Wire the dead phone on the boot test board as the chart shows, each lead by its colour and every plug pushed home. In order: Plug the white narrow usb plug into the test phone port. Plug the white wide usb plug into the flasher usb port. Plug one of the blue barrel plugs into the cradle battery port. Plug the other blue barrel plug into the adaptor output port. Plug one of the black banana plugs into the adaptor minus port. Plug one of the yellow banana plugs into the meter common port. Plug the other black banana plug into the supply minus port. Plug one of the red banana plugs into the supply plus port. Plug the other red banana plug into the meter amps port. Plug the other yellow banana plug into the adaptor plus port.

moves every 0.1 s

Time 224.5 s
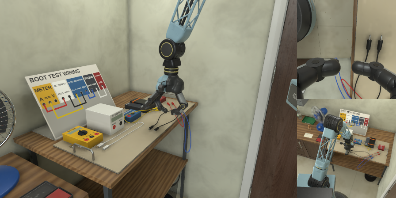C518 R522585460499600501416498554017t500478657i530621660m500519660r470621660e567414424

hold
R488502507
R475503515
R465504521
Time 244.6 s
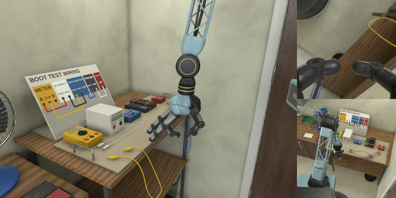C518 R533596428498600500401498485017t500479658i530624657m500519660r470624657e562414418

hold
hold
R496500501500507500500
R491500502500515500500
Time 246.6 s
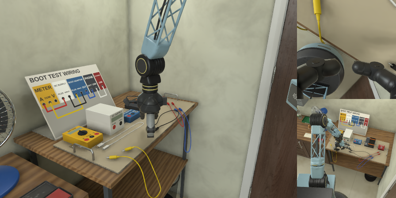C518 R500598438500600502502498600017t500479658i530625657m500519660r470625657e540426397

R481501506500529500500e487511488
R482501506500529501500e486512485
R481501505501528501500e486514483
R480500506501528500500
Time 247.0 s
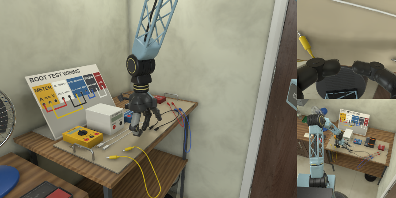C518 R492598440501600501545499589017t500479658i530625657m500519660r470625657e534432391

R481501506500528500500
R481501506500529501500
R482501506501529501500
R482501505501528500500
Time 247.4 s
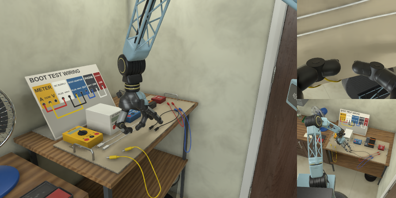C518 R484599443501600501579499561017t500479658i530625657m500519660r470625657e528439384

R481501505500528500500
R482501506500527501500
R484501506501525501500
R485502504501522500500
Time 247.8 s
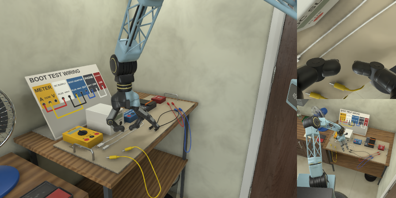C518 R476599445501600500597499524017t500479658i530625657m500519660r470625657e524447379

R487505503500519500500
R489508504500516501500
R493512504500512501500
R493513501500509500500
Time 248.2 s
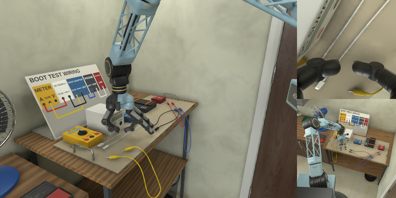C518 R471602447501600500600499499017t500479658i530625657m500519660r470625657e520453378

R497509500500505500500
R499503500
hold
hold
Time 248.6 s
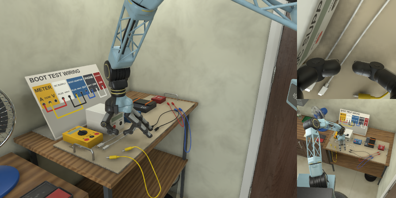C518 R470605447501600500600499494017t500479658i530625657m500519660r470625657e519456378

hold
R500501499
R499503498
R499505498
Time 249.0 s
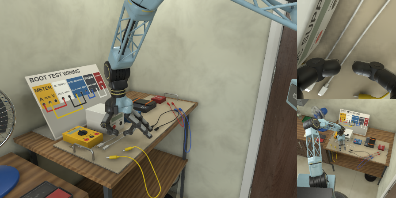C518 R470606446501600500600499494017t500479658i530625657m500519660r470625657e519456378

R500506499
R501506500
R500505500
R500505500
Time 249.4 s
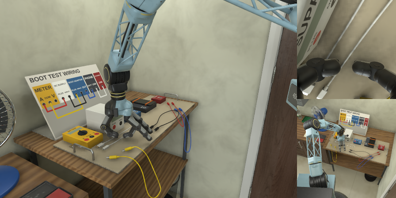C518 R470608446501600500600499494017t500479658i530625657m500519660r470625657e518458378

R500505500
R500505500
R500504500
R501504500
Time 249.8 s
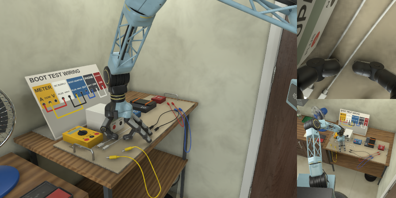C518 R470610446501600500600499494017t500479657i530625657m500519660r470625657e517459379

R500500500
Rt500500501
hold
R501500500
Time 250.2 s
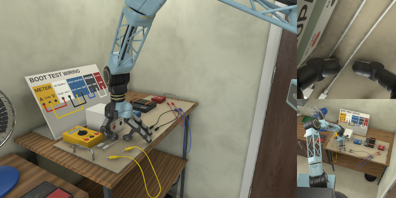C518 R470610446501600500600499494017t500478658i530625657m500519660r470625657e517459379

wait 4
R501501500t500501500
hold
hold
Rt500504500m500496500
Rt500505500m500495500
Rm500495500
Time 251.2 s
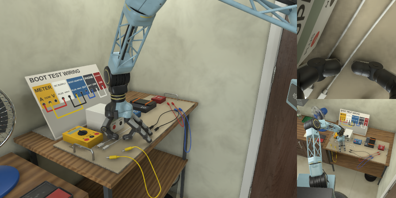C518 R470610446501600500600499494013t500481658i530625657m500517660r470625657e517459379

Rt500504500m500495500
Rt500503500m500495500
R500501501t500503500m500495500
Rt500504500m500495500
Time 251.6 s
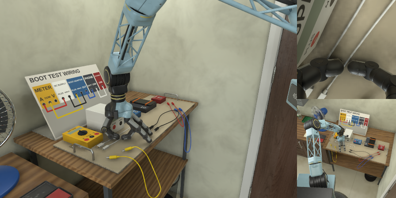C518 R470610446501600500600499494004t500484658i530625657m500511660r470625657e517459379

Rt500504500m500496500
Rt500504500m500497500
Rt500504500m500496500
Rt500504500m500495500
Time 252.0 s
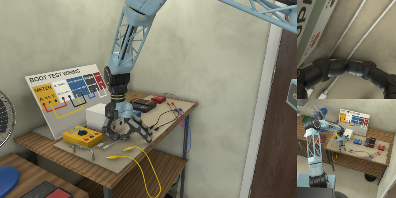C518 R470610446501600500600499494000t500487658i530625657m500508660r470625657e517459379

Rt500505500m500495500
R500501500
Rt500501499m500498499
R500501500t500503498i500498502m500494497r500498502
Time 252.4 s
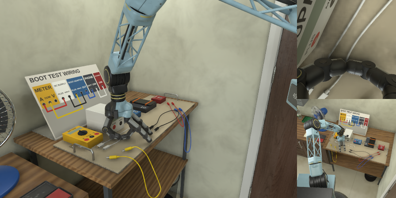C518 R470610446501600500600499494000t500488659i530624657m500507661r470625657e518459379

Rt500504497i500493506m500492495r500493506
Ri500493506r500493506
Ri500492506m500493496r500492506
Ri500492506r500492506
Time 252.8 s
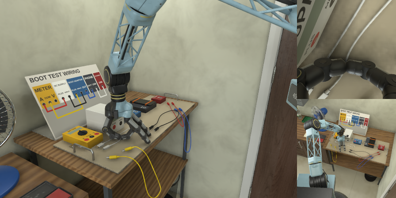C518 R470610446501600500600499494000t500488659i530618663m500507661r470618663e518459379

Ri500492506r500492506
Ri500492505r500492505
Ri500492505r500492505
Ri500492505r500492505
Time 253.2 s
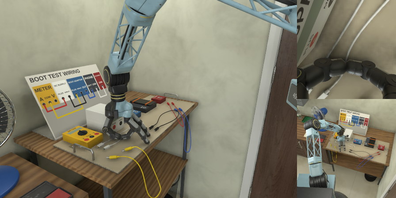C518 R471610446502600500600498494000t500488659i530612666m500507661r470613666e517459378

Ri500492505r500492505
Ri500492505r500492505
R499501500i500492505r500492505
R500500500i500492505r500492505
R500494500i500492505r500492505
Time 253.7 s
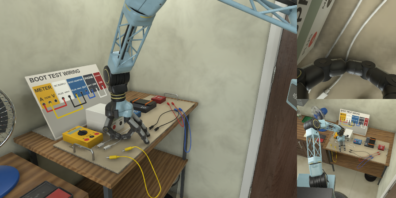C518 R471609446503600500600497494000t500488659i530609668m500507661r470610668e517459378

R500484500i500492505r500492505
R502472500501497501500i500493504r500493504
R505462501500494501500r500495503
R507459501500486500500
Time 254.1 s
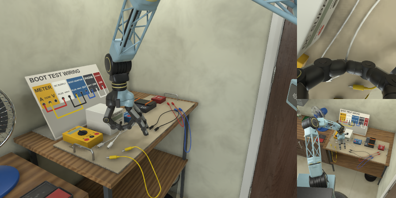C518 R472596446501600500600499501000t500488659i530601673m500507661r470601673e521450377

R511459503500475500500
R514464504500468499500
R514469506500465499500
R513478507499464499500
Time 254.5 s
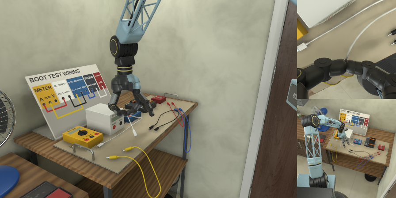C518 R478581448501600502587499549000t500488659i530601673m500507661r470600674e531435380

R512486509499464499500
R512493512499465499500
R510497513500465499500
R510499513500464500500
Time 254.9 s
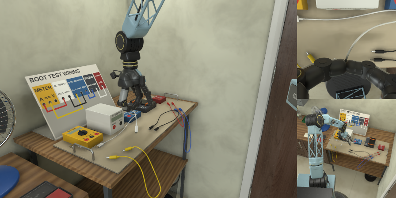C518 R482578453501600502549498587000t500488659i530601673m500507661r470600674e537428389

R510499512499464500500
R511499514499464500500
R511499514500464500500
R511500513500465500500
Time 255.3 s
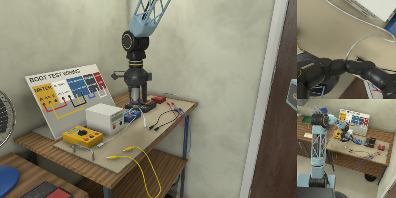C518 R487578459499600502496498600000t500488659i530601673m500507661r470600674e543424401

R510499512499465499500
R510499513499464499500
R510499514500464500500
R511500514500465500500
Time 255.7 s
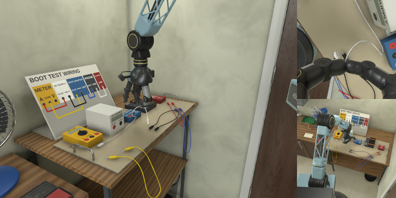C518 R491578464499600501450498586000t500488659i530601673m500507661r470600674e550422411

R511500513499465500500
R509500513499464500500
R507500514500464500500
R506501514500464500500
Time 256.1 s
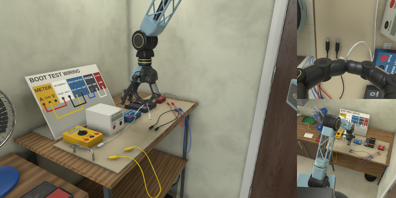C518 R495578470498600501412498547000t500488659i530601673m500507661r470600674e556421422

R505502515499464500500
R504502516499465500500
R503502516500465500500
R503502514500464500500
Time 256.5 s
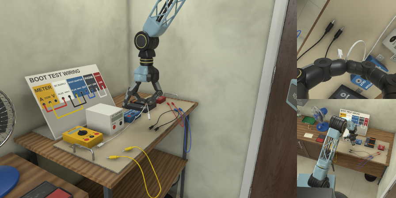C518 R497579477498600499401498487000t500488659i530601673m500507661r470600674e562423433

R503502515500464500500
R504501516500465500500
R504502514500465500500
R503502513500467500500
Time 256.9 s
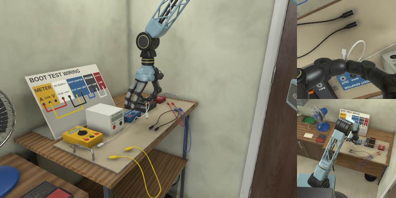C518 R498579484499600499422498437000t500488659i530601673m500507661r470600674e568426443

R502502513500470500500
R502501511500474500500
R502501509500478500500
R502501507500482500500
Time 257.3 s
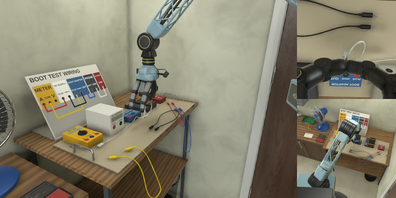C518 R499580489499600499451498413000t500488659i530601673m500507661r470600674e573429450

R501501506500485500500
R500500504500490500500
hold
hold
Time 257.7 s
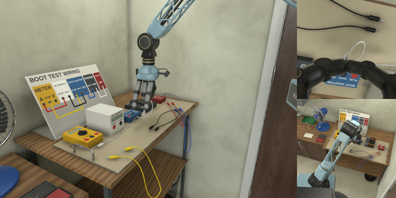C518 R499580490499600498462498408000t500488659i530601673m500507661r470600674e574430453

hold
hold
hold
hold
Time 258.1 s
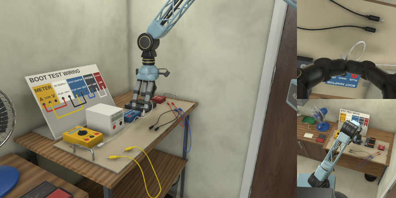C518 R499580490499600498462498408000t500488659i530601673m500507661r470600674e574430453

hold
R502507499
R504514499500499500500
R508519497
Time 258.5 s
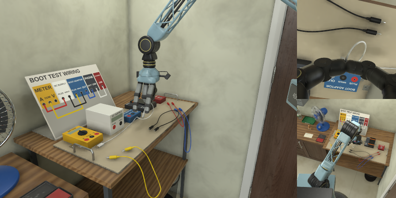C518 R501584490499600498462498407000t500488659i530601673m500507661r470600674e574431453

R512520496
R516519494
R518519492
R518519492
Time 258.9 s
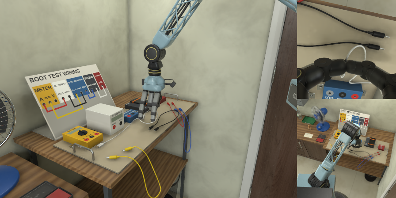C518 R508593487499600498462498407000t500489659i530601673m500507661r470600674e573433455

R518519493
R516518494
R514517495
R511515495
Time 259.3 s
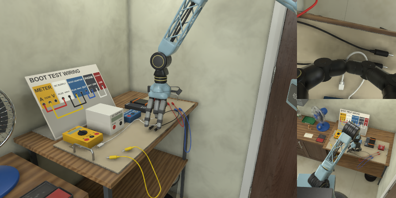C518 R514600485499600499462498407000t500489659i530601673m500507661r470600674e573435456

R509512496
R507509497
R506507498
R503504499
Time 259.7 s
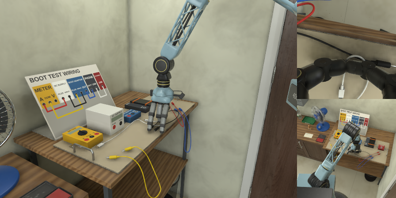C518 R517605483499600499462498407000t500489659i530601673m500507661r470600674e572436457

hold
hold
hold
Rt500500498i500506497m500498497r500507496
Rt500493500i500516490m500508499r500516490
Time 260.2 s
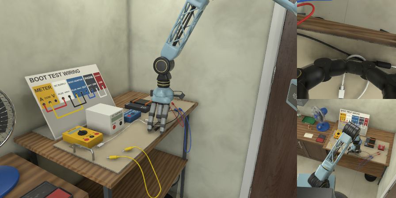C518 R517605483499600499462498407000t500488658i530602673m500507661r470601674e572436457

Rt500488499i500519487m500514499r500519488
Rt500488501i500516489m500514500r500517488
Rt500492500i500511491r500511491
hold
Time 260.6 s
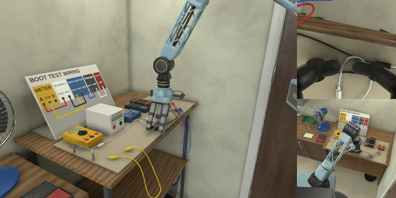C518 R517605483499600499462498407018t500478658i530620661m500519660r470621661e572436457

Rt500499500r500503497
Rr500505496
hold
Rr500503497
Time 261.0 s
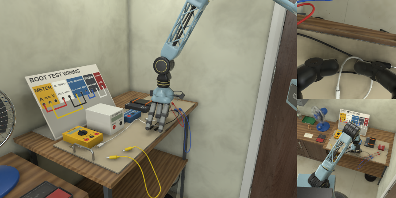C518 R517605483499600499462498407022t500476658i530624657m500522660r470624658e572436457

hold
hold
R500499500
R500498500
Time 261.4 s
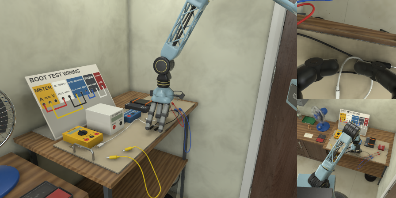C518 R517605483499600499462498407022t500476658i530624657m500522660r470625657e572436457

R500496500
R500493500
R500492500
R500492500
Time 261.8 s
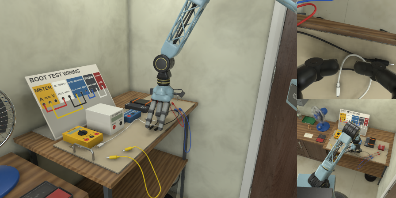C518 R517602483499600499462499407022t500476658i530624657m500522660r470625657e573435456

R501495499
hold
R500500500
hold
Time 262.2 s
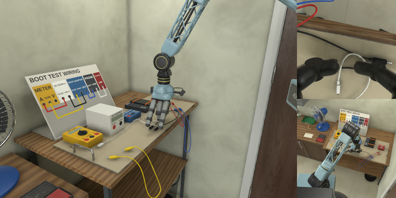C518 R517601483499600499462499407022t500476658i530624657m500522660r470625657e574434456

R498500501
R487500507499501500500
R475500514
R468503518500501500500
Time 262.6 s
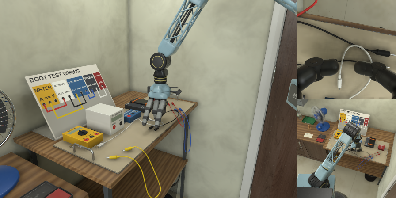C518 R512601486499600498461498408022t500476658i530624657m500522660r470625657e573437458

R467505518
R471507516
R478508513500500500500
R487509507
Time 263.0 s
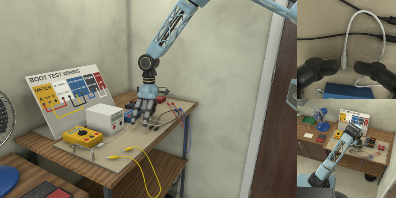C518 R499604493500600497461497408022t500476658i530624657m500522660r470625657e567446461

R495509502
R499507499
R499504498
R499501496
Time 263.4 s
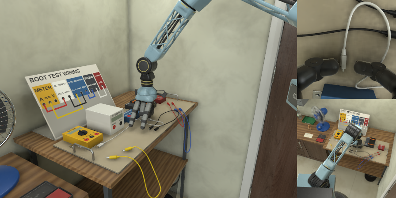C518 R498607493500600497461497408022t500476658i530624657m500522660r470625657e565449461

R499500495
R499499496
R498500496
R498500496
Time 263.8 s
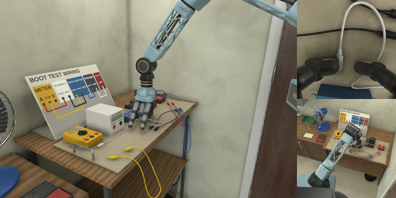C518 R497607491499600498461498408022t500476658i530624657m500522660r470625657e564448460

R499500496
R501496497
R504493499
R509492500
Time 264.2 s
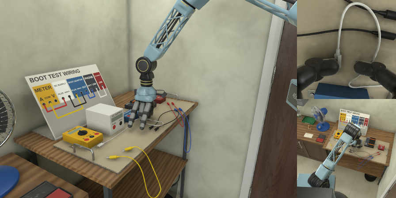C518 R497605490499600498461498408022t500476658i530624657m500522660r470625657e565447459

R513493500
R512495500
R510498499
R505500499
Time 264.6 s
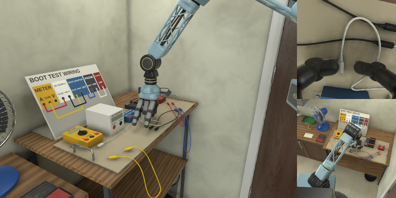C518 R502603490499600498461498408022t500476658i530624657m500522660r470625657e568443459

hold
hold
R500501500
R501502501499500500500
